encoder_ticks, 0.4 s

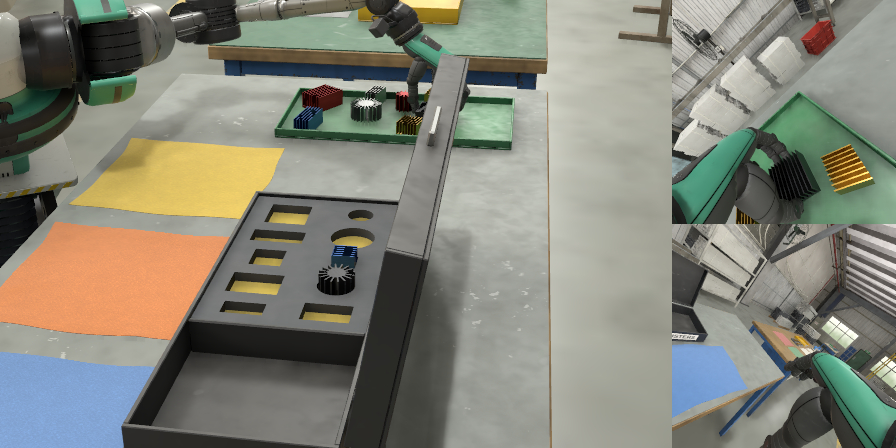R joints 20 111 41 126 87 -68 53, 498 -250 316, 43 0 -90, 90 0 43, 96, tips 15 -12 123, 21 106 124, 4 106 125, -13 107 122, -28 104 102. L joints 117 134 -86 87 81 -64 2, 189 781 28, 0 0 -100, -65 -76 1, 51, tips 15 -12 124, 24 -78 125, 7 -78 125, -10 -40 59, -21 -40 54. Torso joints 119. Base. Camera 1809 -104 719, -82 35 -45, 39 92 -1
2273,3308,2520,3476,3035,1278,2649,96,15,-12,123,21,106,124,4,106,125,-13,107,122,-28,104,102,3383,3573,1065,3037,2974,1325,2067,51,15,-12,124,24,-78,125,7,-78,125,-10,-40,59,-21,-40,54,119,0,0,2048

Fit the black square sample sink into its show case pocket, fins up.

2276,3309,2522,3473,3038,1276,2646,96,15,-12,123,21,106,124,4,106,125,-13,107,122,-28,104,102,3357,3556,1155,3032,2985,1253,2073,36,16,-35,121,23,-66,123,6,-66,122,-11,-42,56,-21,-41,51,117,0,0,2048
